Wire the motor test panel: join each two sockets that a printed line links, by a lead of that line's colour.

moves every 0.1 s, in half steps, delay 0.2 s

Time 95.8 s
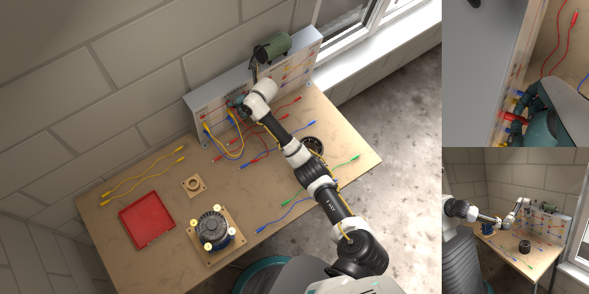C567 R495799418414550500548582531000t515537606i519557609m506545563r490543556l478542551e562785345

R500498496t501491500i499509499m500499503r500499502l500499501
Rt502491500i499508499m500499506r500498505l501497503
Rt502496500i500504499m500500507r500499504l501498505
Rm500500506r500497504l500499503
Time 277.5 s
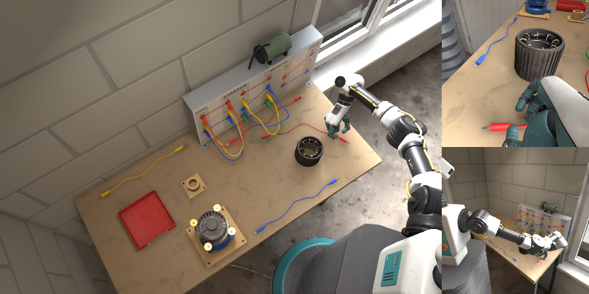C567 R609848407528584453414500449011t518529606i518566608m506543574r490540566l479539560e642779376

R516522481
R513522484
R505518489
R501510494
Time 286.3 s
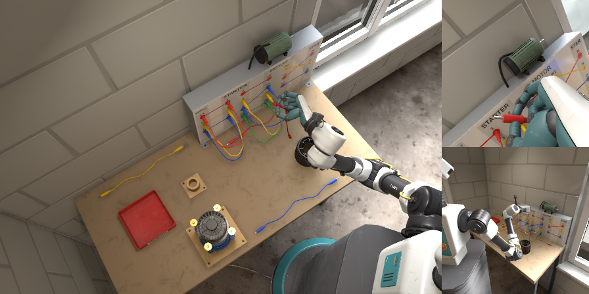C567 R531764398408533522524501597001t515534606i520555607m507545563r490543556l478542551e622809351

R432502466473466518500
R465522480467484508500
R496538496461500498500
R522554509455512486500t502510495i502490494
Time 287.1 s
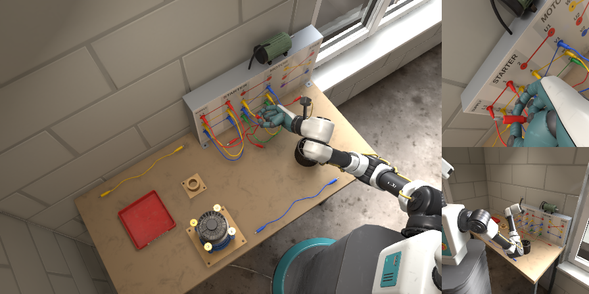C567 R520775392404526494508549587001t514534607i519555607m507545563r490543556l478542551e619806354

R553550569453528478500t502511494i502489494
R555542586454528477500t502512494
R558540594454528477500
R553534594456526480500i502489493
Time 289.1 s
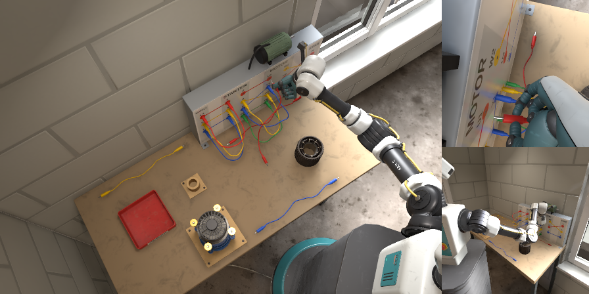C567 R538800437416554502553581523001t515534607i520556608m507546563r490543556l478542551e619782375

hold
hold
R500498496495506497500
R497500496491512496500
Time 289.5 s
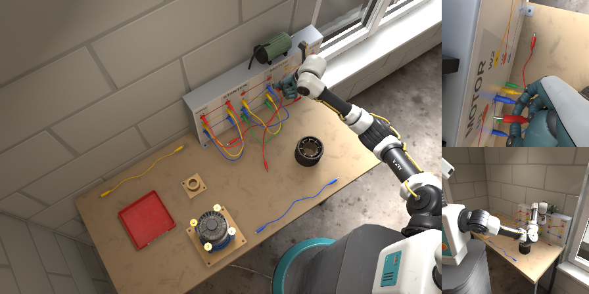C567 R539800437416554502553581523001t515534607i520556608m507546563r490543556l478542551e619782376

R494502499492514494500
R492502503494512495500
R490498506
R493496510
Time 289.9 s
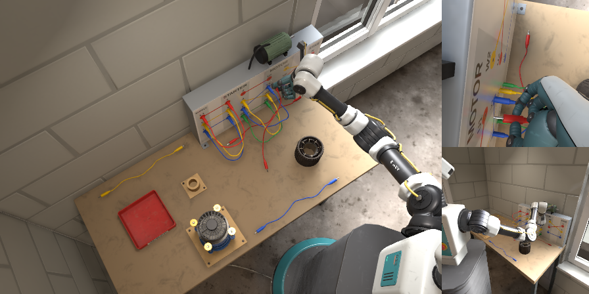C567 R538801438418557506557581515001t515534607i520556608m507546563r490543556l478542551e615782375

R495496511
R496496507
R498492504
R501488503500502500500
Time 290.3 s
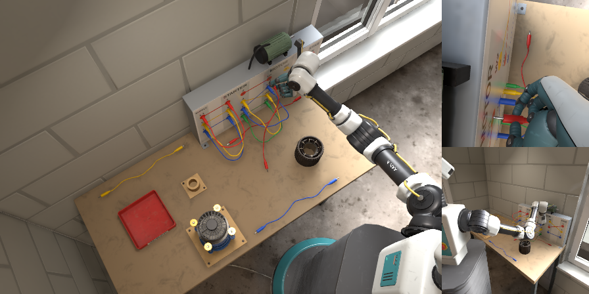C567 R536801440419558506558580513001t515534607i520556608m507546563r490543556l478542551e609781374

R504486502i500493496
R502486501t502507497i501492496
Rt502508496i502491494
Rt502507497i502492495
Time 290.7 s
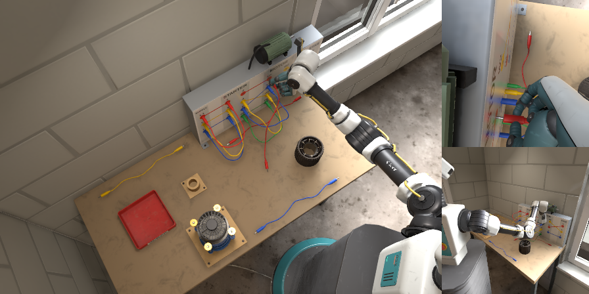C567 R536800441419558507558580512001t515534607i519556608m507546563r490543556l478542551e608781374

R501494498t502508496i501492495
Rt501509495i500491495
Rt502511495i501490495
R500496500t503518490i503483489m500499501r500499501l500500501
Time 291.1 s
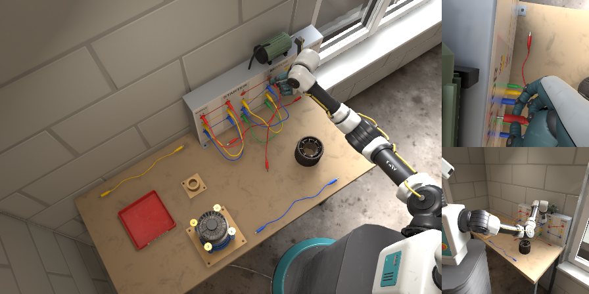C567 R536800441419558507558580512001t515534606i520555607m507546563r490543556l478542551e607780374

R497496501t505524484i503478483
R494494504t506526481i500476480
R492494507i504475479r500501499l501500500
R492494512t508525482i505475478m500501499
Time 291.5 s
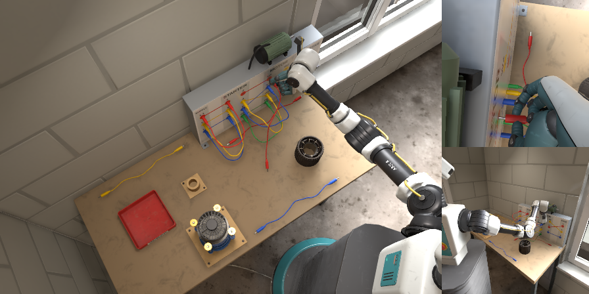C567 R536800442419558507558580512000t513536606i520555608m507545563r490542557l478542552e607780374

R491492513l500500499
R491492513t509524483
R488492514t510526481i506474479
R490492515
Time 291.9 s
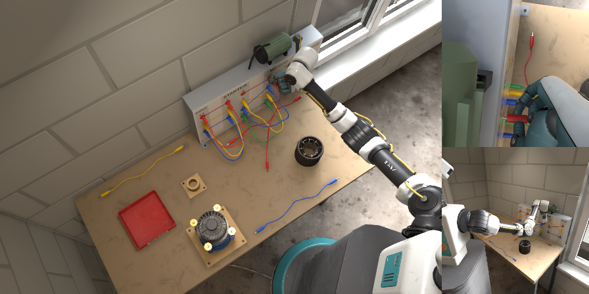C567 R535800443419558507559580512000t511538605i519556607m507545563r490543556l478542551e603778374

hold
R494494508
R497496501
R498498499
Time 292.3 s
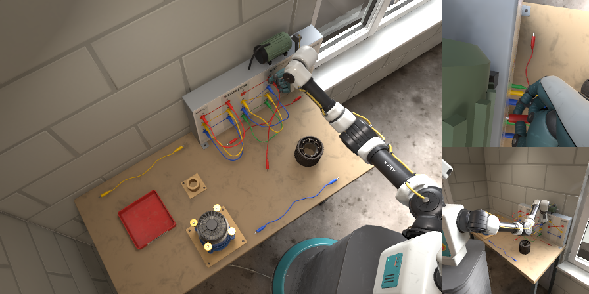C567 R534800444419558507559580512000t510539604i519556608m507546563r490543556l478542551e601777374

hold
hold
R496494503
R493492505
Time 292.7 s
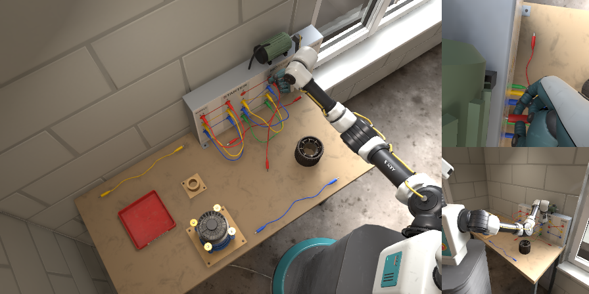C567 R534800444419558507558580512000t510538604i519556607m507546563r490543556l478542551e603778374

R490492511
R486492515
R486490520
R487490521
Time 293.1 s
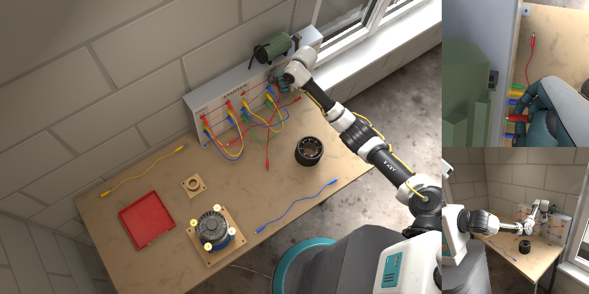C567 R534800444419558507559580512000t510539604i519556608m507546563r490543556l478542551e601777374

R487490518
hold
Rt513523484
R491492513
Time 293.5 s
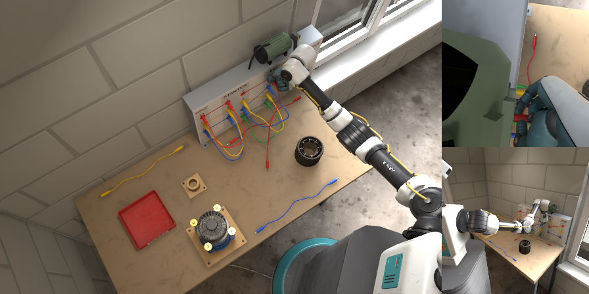C567 R533799445419558507559580511000t508540603i518557608m507546563r490543556l478542551e598775373

R495494506
R500496500
hold
R497496501
hold
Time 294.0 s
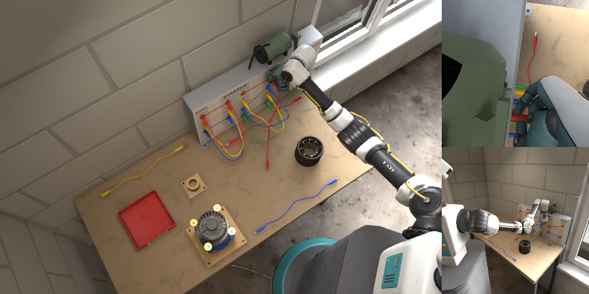C567 R533799445419558507558580512000t509540603i519557608m507546563r490543556l478542551e600776374

hold
R498496499t512521486i506475482m500499501r500500501l500500501
R501496498500500500500t510510495i503487492m500499505r500499502l501498502
Rt507496501i500503498m500498508r500499505l501499505
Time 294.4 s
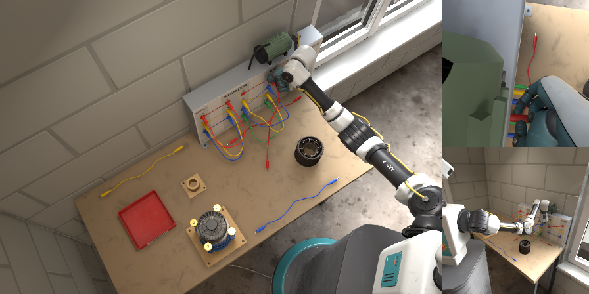C567 R533799445419558507558580512000t509539604i519557608m507545563r490543556l478542551e600777374

Rt505490504i499509500m500499506r500498505l501498505
Rt506490504i499510500
Rt504492502m500500503r500500502l500500502
Rt504495500i500502500m499500504r500500502l500500502
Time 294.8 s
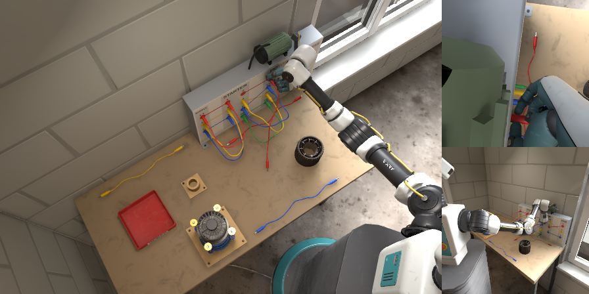C567 R534799445419558507558580512006t515532607i518562607m507543570r490541561l479540556e601777374

Ri500499500m499500505
Rt504497500m499501505r500500502l500500502
Rm500501505r500500502
Rt503499500l501500501
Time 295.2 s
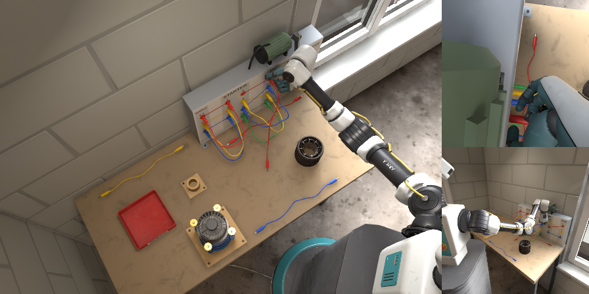C567 R534799445419558507558580512012t517528606i518566607m506543573r490541563l478539558e601777374

R497500496500498500500r500499501
R498502495504494502500t503499501r500499501
R502502492508490506500t503499501
R505504487513484509500
R505502482515482510500t500501500m500502502
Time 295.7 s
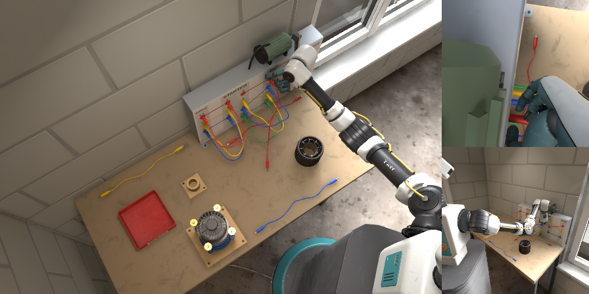C567 R534799445419558506558580514012t518527606i518566608m506543575r490541566l479539559e602777374

R505500482513486509500t498501500
R502498487508490506500
hold
Rt499501499
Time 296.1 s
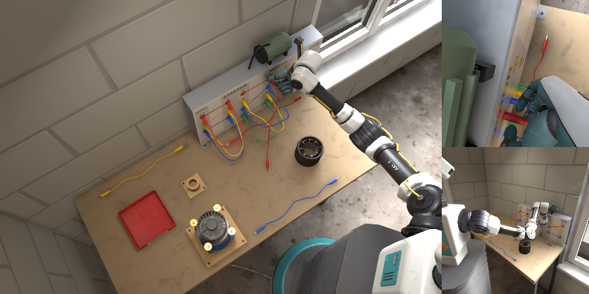C567 R535800443415552503551582527013t519527607i518566608m506545577r490540566l479539559e612781375

Rm500500499
hold
R502496496m500499499
R507494495
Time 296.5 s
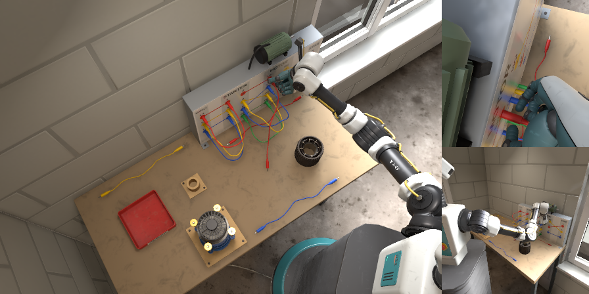C567 R535800442414551501549582530012t518528606i518566608m506545576r490540566l479539559e614782375

R515490492m500499499
R528484485m500499499
R538480479
R545472469502498496500
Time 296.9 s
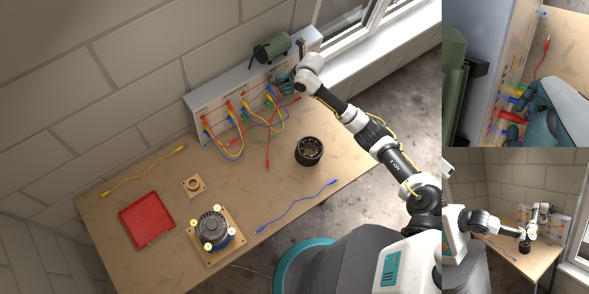C567 R536799442414551501549582530011t517528606i518565608m506544575r490540566l479539559e616781375

R545466460504496493500
R533462447507490486500
R519462436512482481500
R501470431516470481500
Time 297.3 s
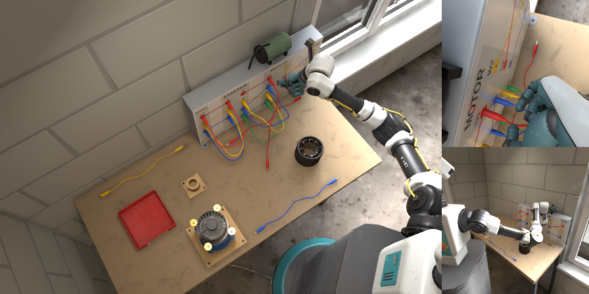C567 R544795436415553502551580531011t517528606i518565608m506543574r490540566l479539559e632776379

R489480436520462483500
R480490443524454488500
R475496447527450491500
R473502451528448494500
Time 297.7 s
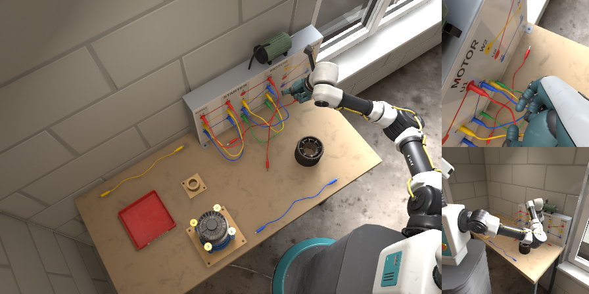C567 R546789423423563493553569549011t517528606i518565608m506543574r490540566l479539559e637773380

R473502451528448494500
R473500451525450495500
R473502451525450495500
R477506453527450496500
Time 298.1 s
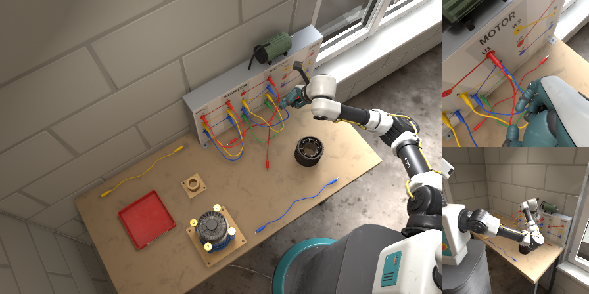C567 R542790413432570480533555577011t517528606i518565608m506543574r490540566l479539559e635779378

R481512453528448494500
R488516453528448494500
R489520454525448495500
R491522455525448495500
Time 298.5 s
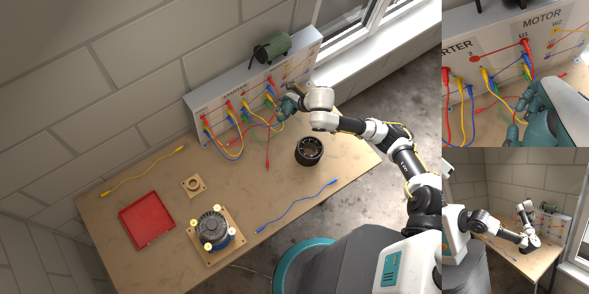C567 R538792403444577471504538593011t517528606i518565608m506543574r490540566l479539559e633785374

R493524456525448495500
R494526454527450496500
R494526454527450496500
R492526453526448493500
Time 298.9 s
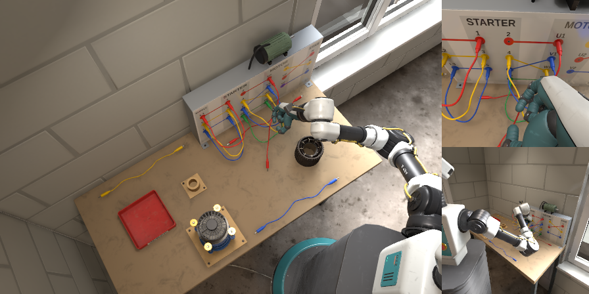C567 R536798394458585468470521593011t517528606i518565608m506543574r490540566l479539559e635789371

R490530457526448493500
R488536461526448493500
R490542466524450492500
R489548468525448490500
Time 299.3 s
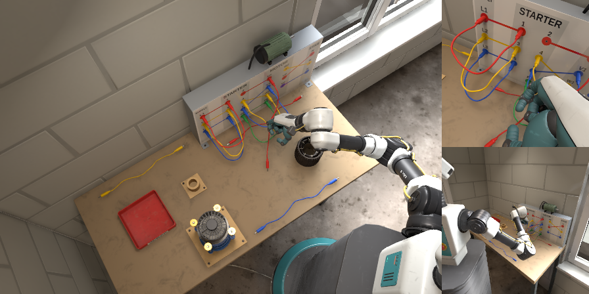C567 R536804385473592472439507579011t517528606i518565608m506543574r490540566l479539559e635796365

R488552471525448490500
R487556473525448490500
R488556474523450489500
R490558475523452489500
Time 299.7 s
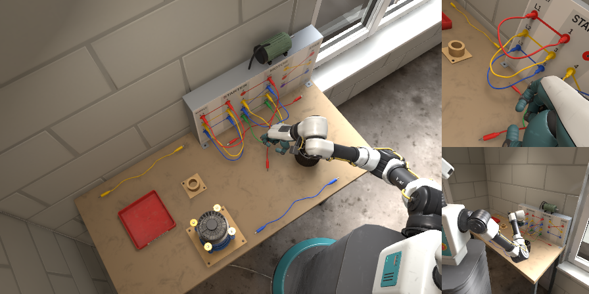C567 R534814380488598481415499552011t517528606i518565608m506543574r490540566l479539559e630805357

R491558478522454491500
R494558486521464493500
R497556496520474496500
R501554503516484499500
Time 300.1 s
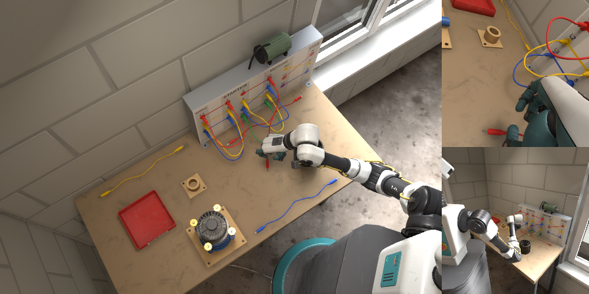C567 R533827376499600495402500521011t517528606i518565608m506543574r490540566l479539559e624811347

R503548508512490499500
R502534505507496499500
R501520503504498500500
R500508500
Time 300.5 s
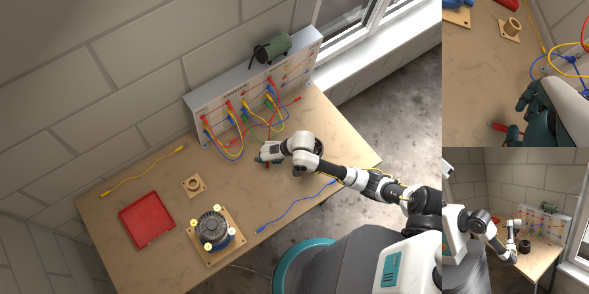C567 R532838377501600507400500507011t517528606i518565608m506543574r490540566l479539559e624815341

R500500500502500501500
hold
hold
hold
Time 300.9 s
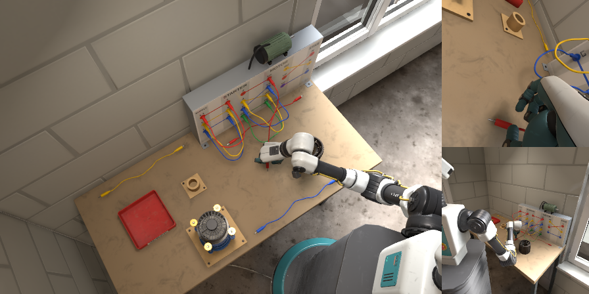C567 R533842378501600509400500506011t517528606i518565608m506543574r490540566l479539559e625815340

hold
hold
R497498496
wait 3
R501502503498498499500
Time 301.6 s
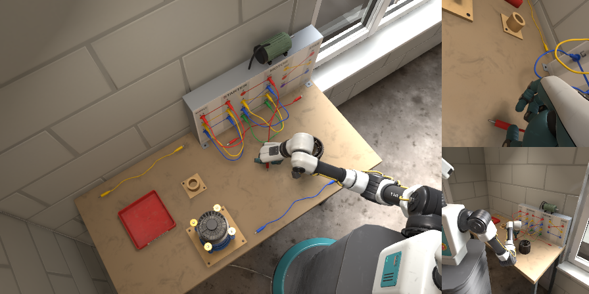C567 R532842377501600509400500506011t517528606i518565608m506543574r490540566l479539559e624815340

R501510507
R501522512496496500500
R500532513493494501500
R498536513493492501500
R498534508
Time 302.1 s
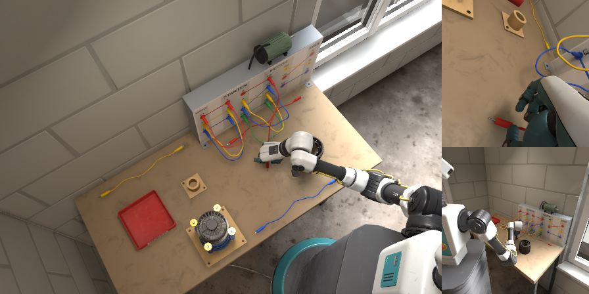C567 R532844379501600507400500505011t517528606i518565608m506543574r490540566l479539559e625815341

R499526502
R500514496
R502504496
hold
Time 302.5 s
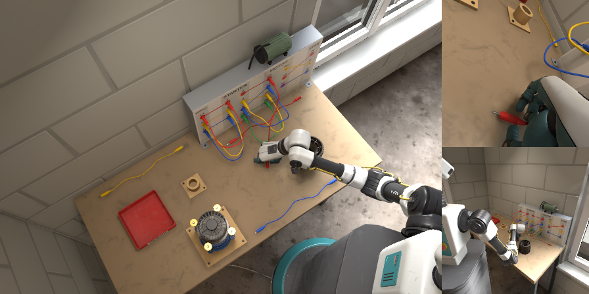C567 R532852381500600504400500501011t517528606i518565608m506543574r490540566l479539559e625814342

hold
hold
R499498497t500504500i500495500
R499500497
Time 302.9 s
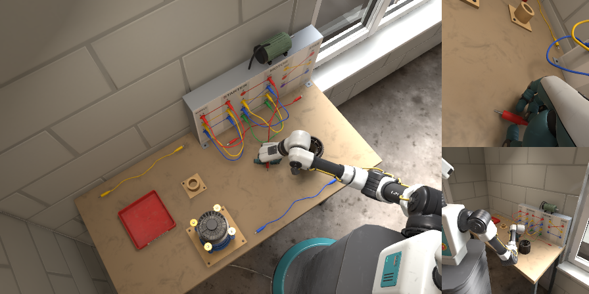C567 R532852381500600504400500501011t517528606i518565608m506543574r490540566l479539559e625814342

Rt500504500i501495500
Ri501495500
Rt500502500i501495500
Rt500502500i500495500
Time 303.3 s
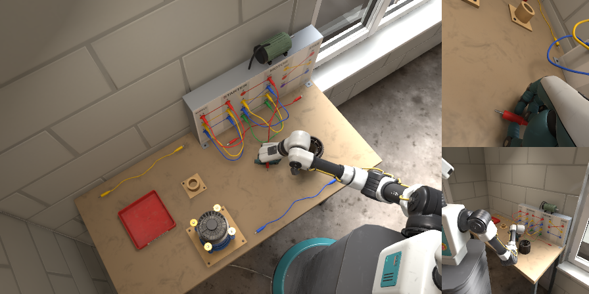C567 R532853381500600504400500501004t518532606i518560608m506543574r490540566l479539559e625814342

Rt500499500i500499499
R501496498t501504498i501495497m500500498r500500498l500500498
R501488498t501509495i502491494m500500497r500500497
R501478498499502502500t501510495i502491495m500500497l500500497
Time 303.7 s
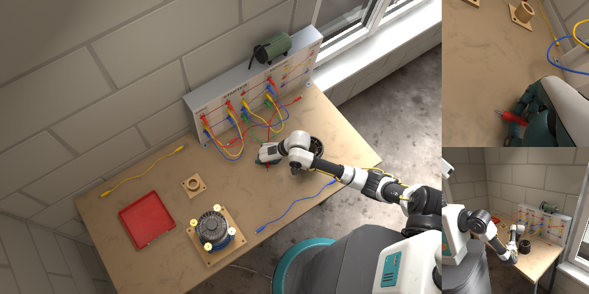C567 R532853381500600504400500501003t517533606i519557608m506543574r490540566l479539559e625814342

R500462496496508503500t501511495i502490495m500500497r500500497
R501450494492518503500i501489495m500500497r500500497l501501498
R499440493487530504500m500500497r500500497l501501498
R497438492483542507500m500500497r500500497l500501498
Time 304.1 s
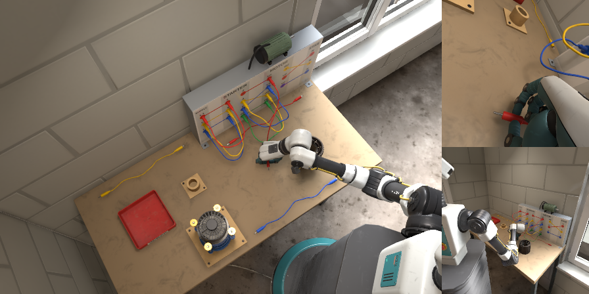C567 R532848380499600502400499505000t517535606i521556607m506543570r490540562l479540556e626814343

R498440490480550508500
R499442488480554508500m500500497r500501497l500500498
R499442488479554507500
R497442487478554509500m500500497l500501498
